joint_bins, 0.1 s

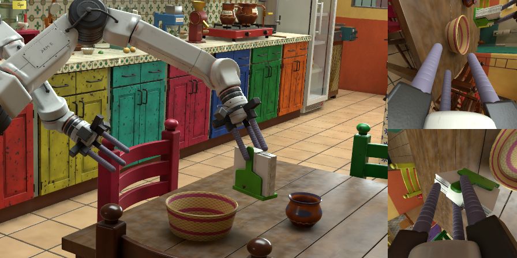R joints 130 6 -53 79 10 -52 -65, 523 -772 1005, -18 -62 -76, -72 61 -33, 47. L joints 122 -11 61 105 -2 24 30, 425 -387 927, 21 -86 -47, 11 -45 88, 59. Torso joints 641. Camera -951 -1524 1448, 82 53 -23, 55 -83 5

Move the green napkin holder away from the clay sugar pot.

126 119 126 133 137 116 145 99 128 128 128 128 128 128 128 131 129
